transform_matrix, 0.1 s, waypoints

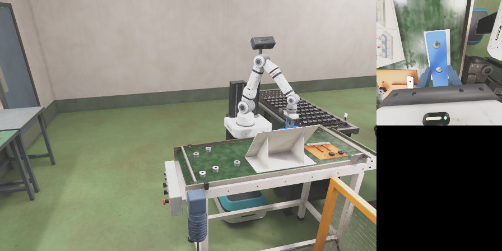R 389 208 118, 0 0 -100, -99 -10 0, 41. Base. Camera 1935 -857 932, -90 17 -41, 20 98 -3
matrix: 0.103 -0.995 0.000 0.389 -0.995 -0.103 -0.002 0.208 0.002 0.000 -1.000 0.118; gripper: 0.041
base: 0.000 0.000 0.000

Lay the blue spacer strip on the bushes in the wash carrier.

matrix: 0.091 -0.996 -0.001 0.389 -0.996 -0.091 -0.004 0.208 0.004 0.002 -1.000 0.103; gripper: 0.029
